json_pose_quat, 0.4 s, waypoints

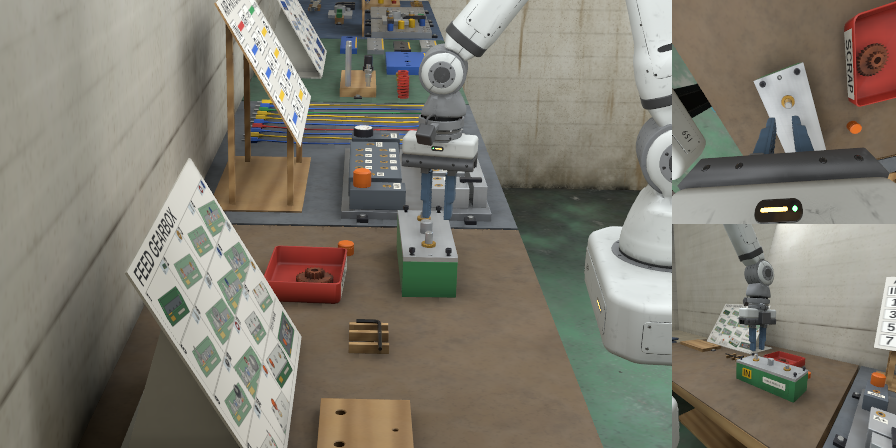R 414 -23 121, 0 0 -100, 99 -16 0, 22. Base. Camera 408 1660 672, 9 -94 -33, -99 -10 1
{"arm": {"position": [0.414, -0.023, 0.121], "rotation": [0.002, 0.762, 0.647, -0.001], "gripper": 0.022}, "base": [0.000, 0.000, 0.000]}

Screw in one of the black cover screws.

{"arm": {"position": [0.405, 0.004, 0.119], "rotation": [0.003, 0.495, 0.869, -0.001]}}
